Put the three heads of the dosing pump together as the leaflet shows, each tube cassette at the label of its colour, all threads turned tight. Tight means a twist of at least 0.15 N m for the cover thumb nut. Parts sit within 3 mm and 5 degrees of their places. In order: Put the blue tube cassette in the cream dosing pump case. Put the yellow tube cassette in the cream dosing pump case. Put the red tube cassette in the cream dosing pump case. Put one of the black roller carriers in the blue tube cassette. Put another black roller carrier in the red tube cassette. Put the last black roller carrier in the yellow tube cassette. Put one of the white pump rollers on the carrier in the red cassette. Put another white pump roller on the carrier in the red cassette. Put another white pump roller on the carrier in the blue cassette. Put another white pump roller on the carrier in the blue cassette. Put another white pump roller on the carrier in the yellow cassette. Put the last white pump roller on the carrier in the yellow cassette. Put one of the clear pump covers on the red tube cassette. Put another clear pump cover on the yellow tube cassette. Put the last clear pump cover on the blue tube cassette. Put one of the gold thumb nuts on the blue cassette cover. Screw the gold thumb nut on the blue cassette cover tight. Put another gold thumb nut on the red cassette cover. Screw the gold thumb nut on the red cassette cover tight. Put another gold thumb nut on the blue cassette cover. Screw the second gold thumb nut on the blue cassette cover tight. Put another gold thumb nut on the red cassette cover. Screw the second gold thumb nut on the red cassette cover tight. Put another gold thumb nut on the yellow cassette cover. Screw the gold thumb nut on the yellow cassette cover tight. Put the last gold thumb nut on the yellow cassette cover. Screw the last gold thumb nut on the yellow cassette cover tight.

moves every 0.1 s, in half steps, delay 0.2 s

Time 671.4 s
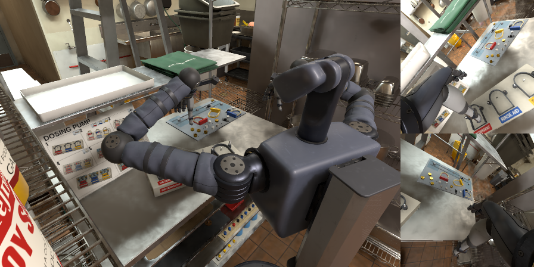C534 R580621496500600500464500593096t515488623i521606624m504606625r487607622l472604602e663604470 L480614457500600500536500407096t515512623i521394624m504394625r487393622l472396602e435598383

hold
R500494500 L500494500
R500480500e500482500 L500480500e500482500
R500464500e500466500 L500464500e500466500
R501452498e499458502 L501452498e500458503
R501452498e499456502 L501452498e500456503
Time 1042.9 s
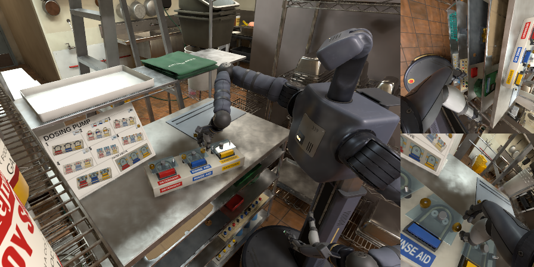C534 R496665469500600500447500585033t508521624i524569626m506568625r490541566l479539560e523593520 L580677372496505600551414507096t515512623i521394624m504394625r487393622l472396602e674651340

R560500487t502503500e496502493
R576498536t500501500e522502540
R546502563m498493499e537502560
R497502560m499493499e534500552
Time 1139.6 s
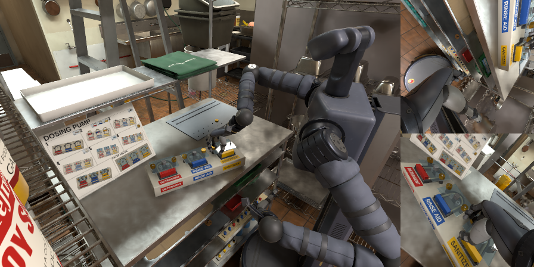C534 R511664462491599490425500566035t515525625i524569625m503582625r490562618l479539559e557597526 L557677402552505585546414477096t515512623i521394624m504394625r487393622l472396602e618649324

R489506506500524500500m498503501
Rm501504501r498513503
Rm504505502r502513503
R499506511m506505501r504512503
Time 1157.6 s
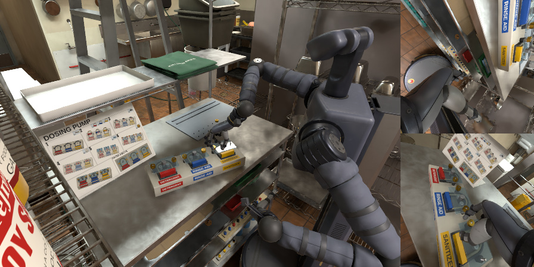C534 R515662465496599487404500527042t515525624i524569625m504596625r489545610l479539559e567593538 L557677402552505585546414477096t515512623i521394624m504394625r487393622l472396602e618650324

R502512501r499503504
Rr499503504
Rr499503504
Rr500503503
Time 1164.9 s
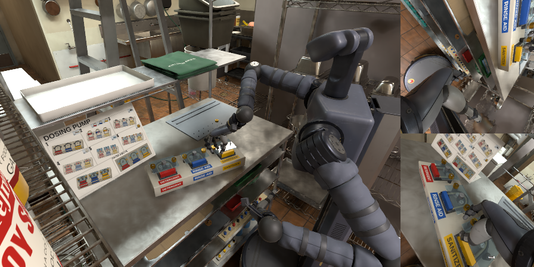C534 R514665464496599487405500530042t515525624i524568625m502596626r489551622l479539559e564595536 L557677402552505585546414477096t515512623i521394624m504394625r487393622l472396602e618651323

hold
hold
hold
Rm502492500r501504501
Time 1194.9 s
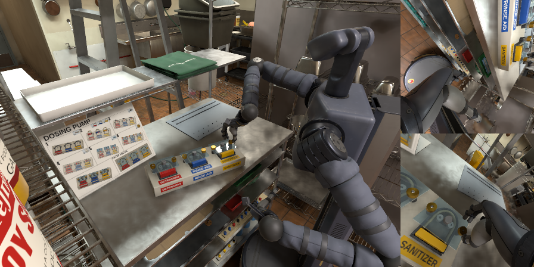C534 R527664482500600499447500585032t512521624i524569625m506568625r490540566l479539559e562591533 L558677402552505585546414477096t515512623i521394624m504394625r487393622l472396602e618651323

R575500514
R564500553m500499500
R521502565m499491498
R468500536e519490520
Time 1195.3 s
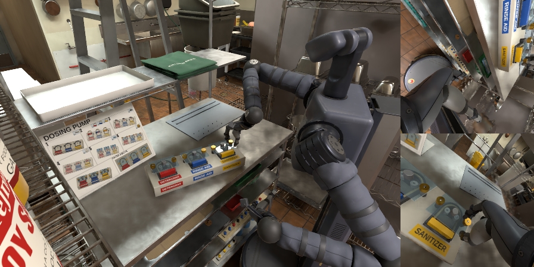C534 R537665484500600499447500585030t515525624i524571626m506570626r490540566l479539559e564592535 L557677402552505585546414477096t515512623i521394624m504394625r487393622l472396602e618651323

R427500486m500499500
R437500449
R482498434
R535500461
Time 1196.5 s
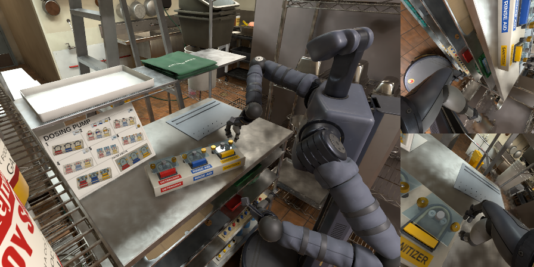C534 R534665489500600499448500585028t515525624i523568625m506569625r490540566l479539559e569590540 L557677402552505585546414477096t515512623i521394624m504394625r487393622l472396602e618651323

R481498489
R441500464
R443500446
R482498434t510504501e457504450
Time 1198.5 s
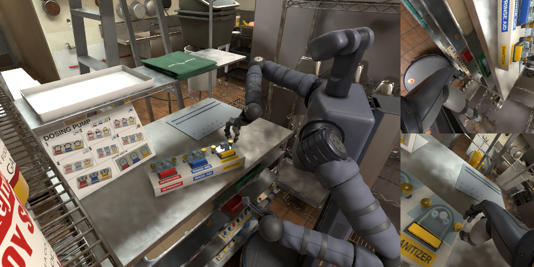C534 R528664484500600499447501585036t508518625i524569625m506569625r490540566l479539559e565591536 L558677403552505585546414477096t515512623i521394624m504394625r487393622l472396602e618651323

R537502462
R575500514t501501500
R562500552
R523502565
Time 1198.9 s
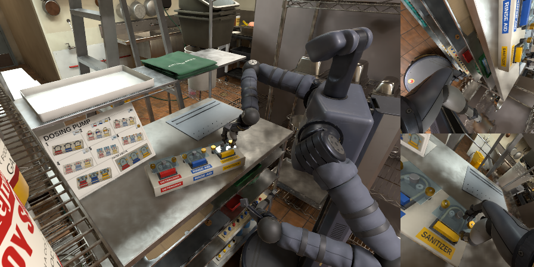C534 R534664480499600500447500585034t515525624i526574626m507574627r490540566l479539559e561591532 L557677402552505585546414477096t515512623i521394624m504394625r487393622l472396602e618651323

R469500539i498495499e522490523
R428500489i500499500e479494475
R437500449e455502449
R481498432t509505500
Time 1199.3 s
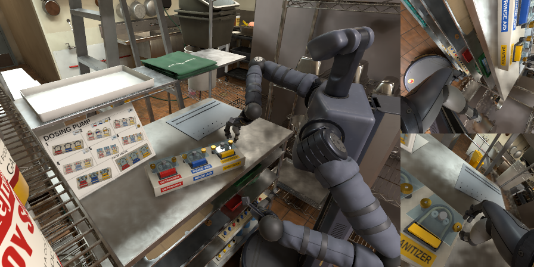C534 R529665484500600499447501585036t506518624i524569625m506569625r490540566l479539559e565590536 L558677403552505585546414477096t515512623i521394624m504394625r487393622l472396602e618650324

R533500460
R573500514
R562500552500492500500
R518502567501476498500t499500500e561482568
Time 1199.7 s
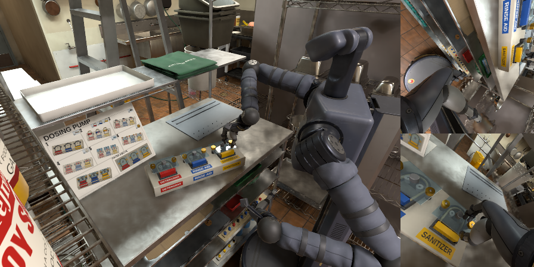C534 R534664480499600500447500585034t516525624i526574626m507574627r490540566l479539559e561592532 L557677402552505585546414477096t515512623i521394624m504394625r487393622l472396602e618651324

R465498537500466500500i498495499e543480542
R432498476500462500500i499499500e494490493
R452500436500460500500e472494470
R504498434499462502500t507505500e480494476
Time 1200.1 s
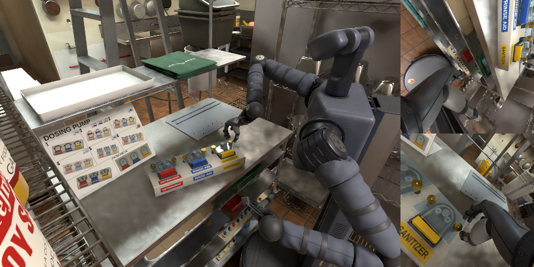C534 R528664483500600500427500568035t509519625i523569625m506569625r490540566l479539559e568589539 L558677403552505585546414477096t515512623i521394624m504394625r487393622l472396602e618650324

R547500480500462500500
R562500542497460501500t501501500i501494499
R533500568500460500500i501494499
R480500553498460499500e582488557
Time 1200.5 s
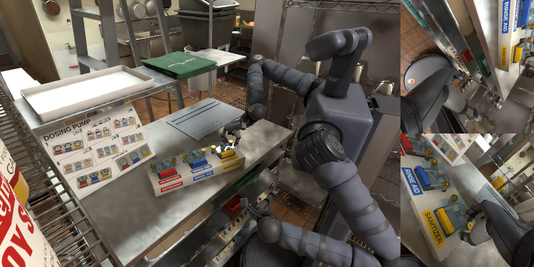C534 R535664483499600500410500544032t516525624i524573626m507570626r490540566l479539559e573587543 L557677402552505585546414477096t515512623i521394624m504394625r487393622l472396602e618651324

R459500517500470500500e531488519
R481500474500486500500i500500499e486496492
R504492458i500501500e472496480
R509476476e488486488
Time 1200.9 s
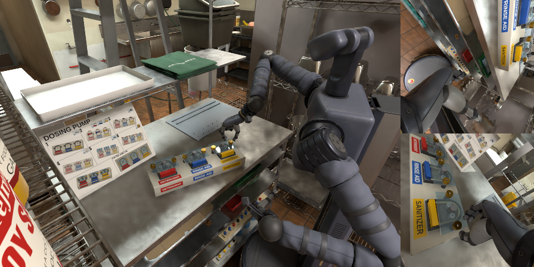C534 R531665485500600500404500527028t515525624i524568625m506569625r490540566l479539559e581586549 L557677403552505585546414477096t515512623i521394624m504394625r487393622l472396602e618651324

R518474484492500503500e508490502
R536486468477500507500e519512515
R536494464475500506500
R518498480488500503500
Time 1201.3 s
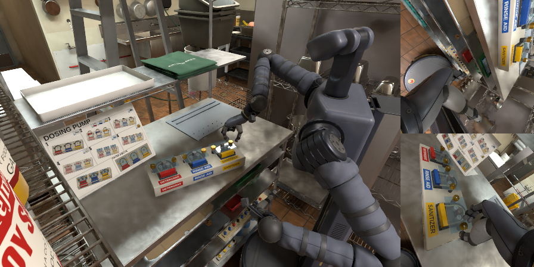C534 R536660477497599489404500527029t515525624i524569625m506569625r490540566l479539559e581585549 L557677402552505585546414477096t515512623i521394624m504394625r487393622l472396602e618651324

R503500493
hold
hold
Rm498510500r500498504
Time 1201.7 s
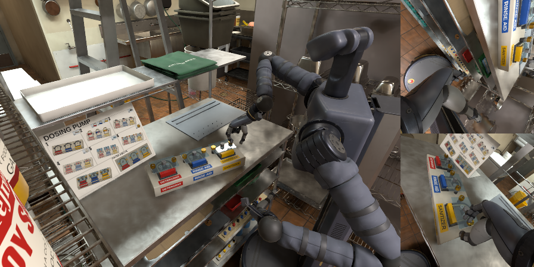C534 R537660475496599487404500527029t515525624i524569625m506569625r490540566l479539559e582587550 L557677402552505585546414477096t515512623i521394624m504394625r487393622l472396602e618651324

Rm498512501r500501508
Rm498513501r500502508
Rm499513501r500502508
Rm500512500r500502507
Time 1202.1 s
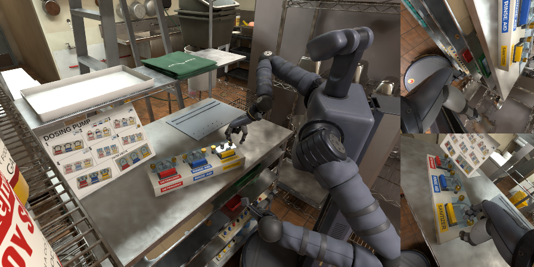C534 R537660475496599487404500527035t515525624i524569625m504582626r490541574l479539559e582587550 L557677402552505585546414477096t515512623i521394624m504394625r487393622l472396602e618651324

Rm500511499r500501506
Rm500508499r500500505
Rr500499504
Rr500499504
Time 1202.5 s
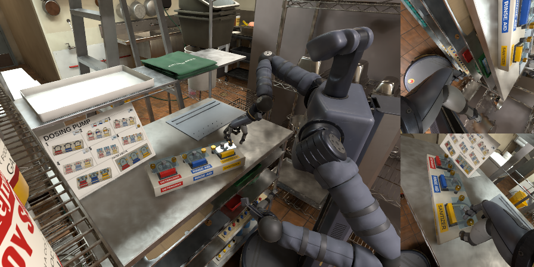C534 R537660475496599487404500527042t515525624i524569625m504594626r490542581l479539559e582587550 L557677402552505585546414477096t515512623i521394624m504394625r487393622l472396602e618651324

Rr500499504
Rr500499504
Rr500500504
Rr500495501
Rr500500505
Rr500501505
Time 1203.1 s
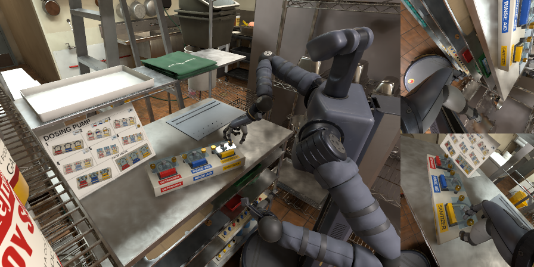C534 R537660475496599487404500527043t515525624i524569625m504596626r490538589l479539559e582587550 L557677402552505585546414477096t515512623i521394624m504394625r487393622l472396602e618651324

Rr500503506
Rr499502505
Rr499501505
Rr500501504
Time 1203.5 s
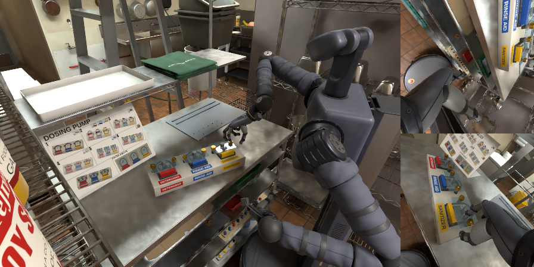C534 R537660475496599487404500527043t515525624i524569625m504596626r489541596l479539559e582587550 L557677402552505585546414477096t515512623i521394624m504394625r487393622l472396602e618651324

Rr500501504
Rr500501504
Rr500501504
Rr500501504
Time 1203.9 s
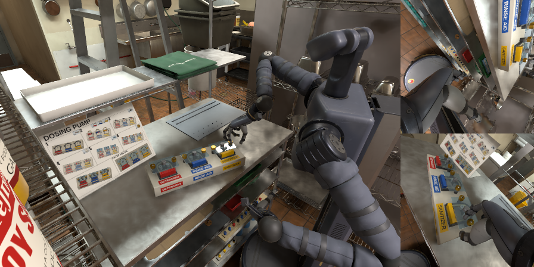C534 R537660475496599487404500527043t515525624i524569625m504596626r489542602l479539559e582587550 L557677402552505585546414477096t515512623i521394624m504394625r487393622l472396602e618651324

Rr500501504
Rr500501504
R500502500r500502504
R500510500r500502504
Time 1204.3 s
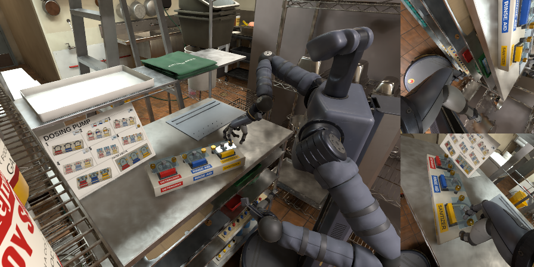C534 R537660475496599487404500527043t515525624i524569625m504596626r489544607l479539559e582587550 L557677402552505585546414477096t515512623i521394624m504394625r487393622l472396602e618651324

R500520500r499502504
R500520500r499502504
R500516500r499503504
Rr500503504
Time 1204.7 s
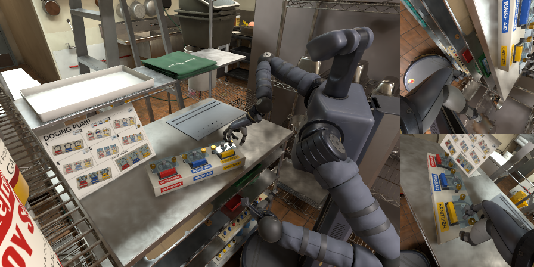C534 R537663475496599487404500527043t515525624i524569625m504596626r489546612l479539559e581589550 L557677402552505585546414477096t515512623i521394624m504394625r487393622l472396602e618651324

Rr500503504
Rm500500499r500503504
Rr500503503
Rr499503503
Rr499504503
Rm500492501r499509503
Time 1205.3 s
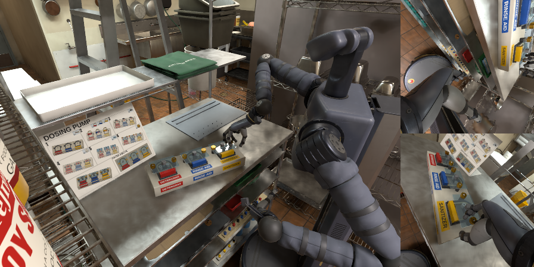C534 R537664475496599487404500527043t515525624i524569625m504596625r488553620l479539559e581590550 L557677402552505585546414477096t515512623i521394624m504394625r487393622l472396602e618651324

Rm500488501r500509501
Rm500489500r501508500
Rm500492500r502508499
Rm499487499r502509500
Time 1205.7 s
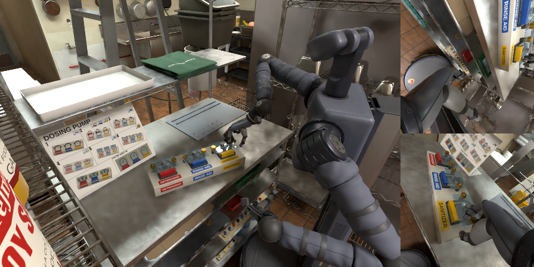C534 R538664475496599487404500527039t515525624i524569625m504589626r488558620l479539559e581590550 L557677402552505585546414477096t515512623i521394624m504394625r487393622l472396602e618651324

Rr502512502
Rr500514504
Rr498514504
Rr496514504
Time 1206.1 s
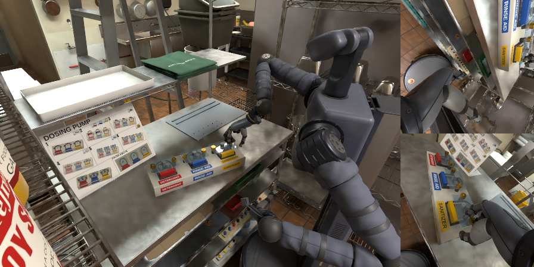C534 R537664475496599487404500527038t515525624i524569625m504586626r489560618l479539559e581590550 L557677402552505585546414477096t515512623i521394624m504394625r487393622l472396602e618651324

Rr495514504
Rr494514504
R500504504
Rr497514504
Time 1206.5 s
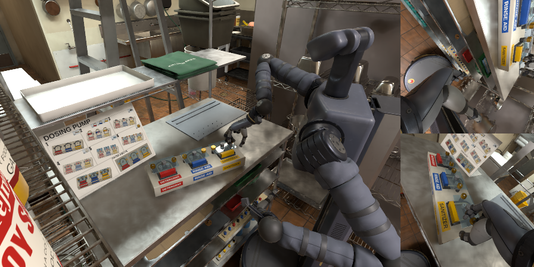C534 R537664475496599487404500527037t515525624i524569625m504585626r487561618l479539559e581590549 L557677402552505585546414477096t515512623i521394624m504394625r487393622l472396602e618651324

R500506509498504499500r501514504
R498506505498518499500r503515503
R493506501500532500500r503515503e461510474
R490506498501540498500r504515503
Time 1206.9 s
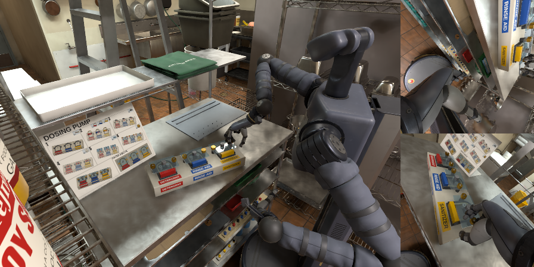C534 R537664475495599486405499532037t515525624i524569625m505585626r487562619l479539559e579591549 L557677402552505585546414477096t515512623i521394624m504394625r487393622l472396602e618651324

R488504497499542497500
R487504499498540499500r502514503e460510466
R487504500500540500500r499514503
R486504502500540500500r496514503
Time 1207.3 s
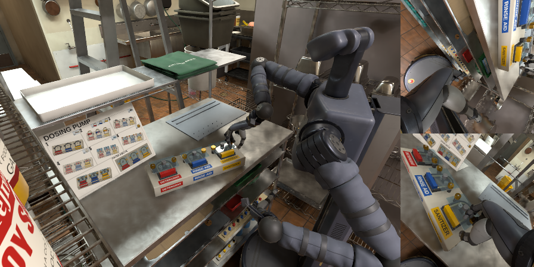C534 R535664473491599488420500561036t515525624i524569625m506583626r490562619l479539559e569593541 L557677402552505585546414477096t515512623i521394624m504394625r487393622l472396602e618651324

R488504503500538500500r495513503
R493504506501526498500r494513503
Rr495512503
Rr498512503
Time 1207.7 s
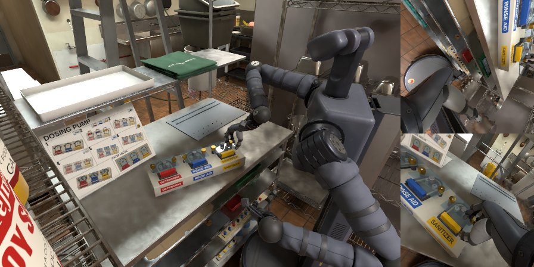C534 R532664472489599491435500576034t515525624i524569625m505580626r486563618l479539559e563595534 L557677402552505585546414477096t515512623i521394624m504394625r487393622l472396602e618650324

Rr501511503
R502506510500504500500m499497499r503511503
R498506510500518500500r503510503
R491504509498532499500r504510503e485508480
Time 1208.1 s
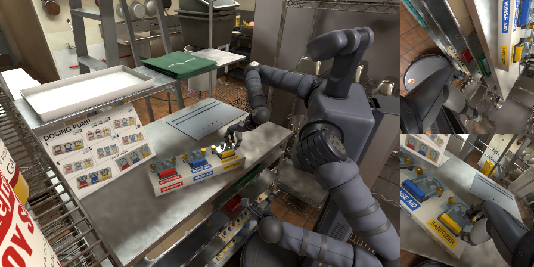C534 R533664472488599491437499578033t515525624i524569625m506578625r487563619l479539559e563596534 L557677402552505585546414477096t515512623i521394624m504394625r487393622l472396602e618650324

R488506508499540497500r503509503
R490506508501540498500r502508503e478500470
R491506511501540498500r499508503e481486474
R491506511500538500500r496508503e485494475
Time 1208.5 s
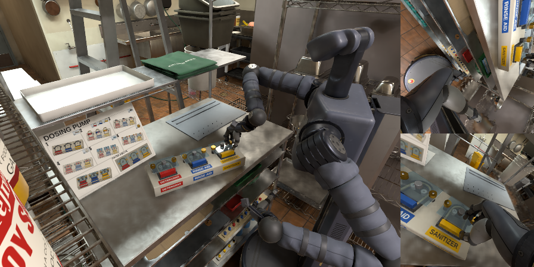C534 R530664473487599495461500592032t515525624i524569625m506574624r490564619l479539559e558596528 L557677402552505585546414477096t515512623i521394624m504394625r487393622l472396602e618650324

R496506509498526499500r495508503
Rr495509503
Rr495508503
R505508509i501502501
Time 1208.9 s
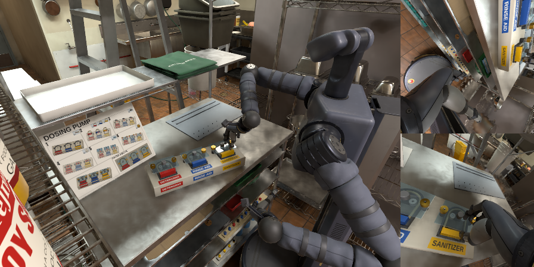C534 R528663473486599496475500597030t515525624i523568625m505573624r487564620l479539559e556595525 L557677402552505585546414477096t515512623i521394624m504394625r487393622l472396602e618651323

Ri501501500m500504499r500493501
Rm500513501
Rm500515502r501494500
Rm499515503
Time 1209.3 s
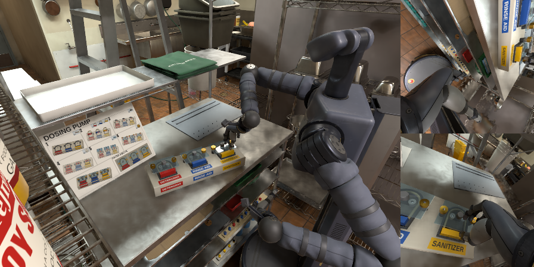C534 R529664473486599496475500597030t515525624i524568625m506573622r486558621l479539559e556596525 L557677402552505585546414477096t515512623i521394624m504394625r487393622l472396602e618651323

hold
Rm497515502
Rm496515502
hold
Rm496515502
Rm496515502
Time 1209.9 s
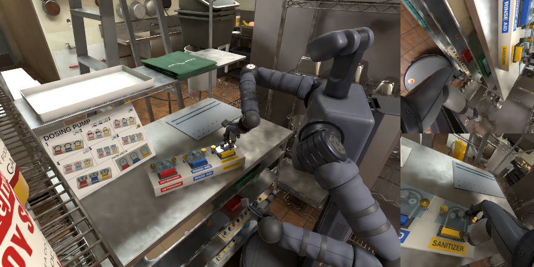C534 R528664473486599496474500597032t515525624i523569625m505575623r486558621l479539559e556596525 L557677402552505585546414477096t515512623i521394624m504394625r487393622l472396602e618651323

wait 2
R507506510501484498500m497515502
R512506508501468498500
R515506507500462500500m499515502
R514506508500462500500m500515502
R516506509501462498500m501515502e523480532
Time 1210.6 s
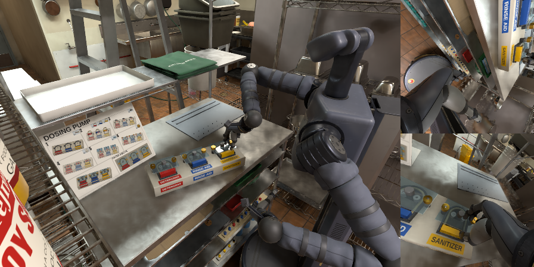C534 R530664472487599494460500591033t515525624i524569625m504576623r486558621l479539559e558594528 L557677402552505585546414477096t515512623i521394624m504394625r487393622l472396602e618651323

R514506508499462497500m501515502
R513506510498462499500m501515501
R512504508500460500500m500515500
R512500503500460500500m500510499r500499501
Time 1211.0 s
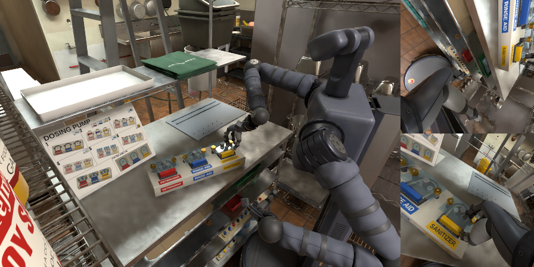C534 R533664473490599490432500574040t515525624i524569625m506592625r486557621l479539559e563591534 L557677402552505585546414477096t515512623i521394624m504394625r487393622l472396602e618650324

R512500503500462500500m499503499r500498501
R511500505500462500500m499497499r500497500e540482538
R510500507500460500500m499496500r500497500
R510500507498460499500m499498501
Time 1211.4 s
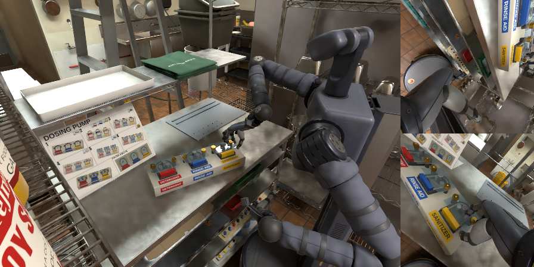C534 R535664474493599488414500550044t515525624i524569625m505599624r486554621l479539559e571588541 L557677402552505585546414477096t515512623i521394624m504394625r487393622l472396602e618650324

R510500507498464499500m499499501
R506498505499478502500
hold
R500500500500500500500
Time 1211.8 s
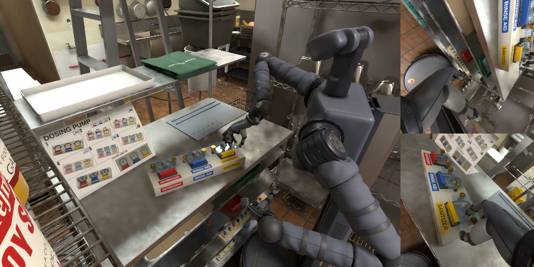C534 R537664475496599487404500528043t515525624i524569625m504597625r486553621l479539559e580587548 L557677402552505585546414477096t515512623i521394624m504394625r487393622l472396602e618650324

hold
hold
hold
Rm500487500r502508500
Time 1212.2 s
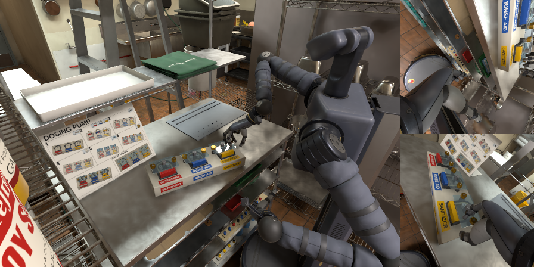C534 R537664475496599486404500527043t515525624i524569625m504596625r486553621l479539559e580587549 L557677402552505585546414477096t515512623i521394624m504394625r487393622l472396602e618650324

Rr502507500
Rr502507500
Rm499492500r501508500
Rm499490500r501508500
